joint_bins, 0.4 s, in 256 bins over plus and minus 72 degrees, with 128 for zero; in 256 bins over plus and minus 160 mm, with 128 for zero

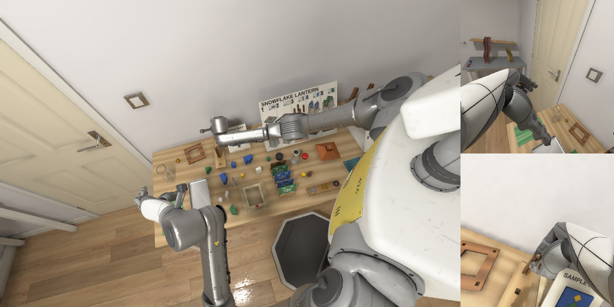R joints 41 10 -32 48 -7 -64 94, 790 -217 895, 16 13 -98, 63 -78 0, 4, tips 16 35 134, 17 63 135, 7 48 74, -11 43 65. L joints 22 36 -17 138 15 -89 90, 607 225 1258, 45 -52 -72, -82 -55 -11, 104, tips 9 10 133, 25 -112 135, 6 -113 135, -11 -113 131. Torso joints 928. Base. Camera 224 265 1853, 37 -36 -86, -85 -51 -15

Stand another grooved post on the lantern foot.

127 129 129 134 128 123 125 0 128 128 128 128 128 128 128 128 125 128 129 125 128 128 128 128 128 128 128 255 128 128 128 128 128 128 128 128 128 128 128 128 128 128 128 128
